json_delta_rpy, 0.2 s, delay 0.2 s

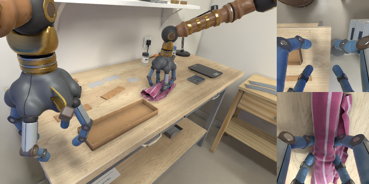R 646 -284 929, 0 0 -100, -84 55 0, 53, tips 0 -37 179, 36 6 179, 4 36 179, -34 -6 178. L 484 332 1049, 0 0 -100, -70 72 0, 80, tips 0 50 179, 49 0 179, 0 -50 179, -50 0 179. Base. Camera 161 407 1367, 59 -63 -51, -68 -72 10

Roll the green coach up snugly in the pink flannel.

{"right": {"position": {"x": 1.7, "y": -0.6, "z": 1.4}, "rotation": {"roll": 1.2, "pitch": -6.5, "yaw": 0.0}, "grip": 0.19}}
